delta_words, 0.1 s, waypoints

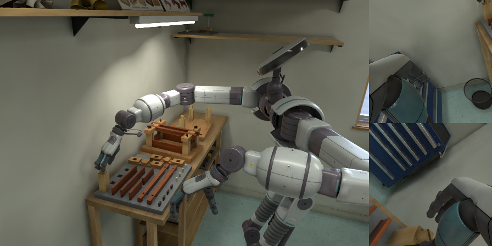R -384 733 1247, -33 94 11, -34 0 -94, 49, tips 21 23 154, 30 93 155, 5 93 154. L 52 654 810, 0 100 0, 100 0 2, 119, tips 22 14 152, 30 -130 154, 6 -130 154. Base. Camera 920, 1 37 93, 100 -2 0

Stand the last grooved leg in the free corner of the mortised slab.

R left 14 down 39 away 4 ccw 1 tipright 1 close 9t500506500i500494500m500495500 L left 1 B500500500
